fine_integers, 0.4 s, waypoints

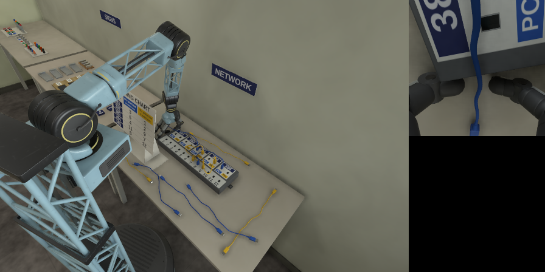R 721 52 11, 0 0 -100, -83 55 0, 27, tips 0 -26 158, 30 124 158, 0 24 160, -30 123 158. Base. Camera -250 -558 1050, 68 26 -69, 41 -91 6
72072,5166,1120,14884,-27638,-11,2740,0,-2648,15757,3034,12351,15814,0,2422,16030,-3034,12310,15848,0,0,0

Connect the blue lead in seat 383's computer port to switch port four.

73913,7255,5011,14884,-27637,-11,2750,0,-2635,15763,3034,12497,15706,0,2356,16007,-3034,12588,15577,0,-1,0
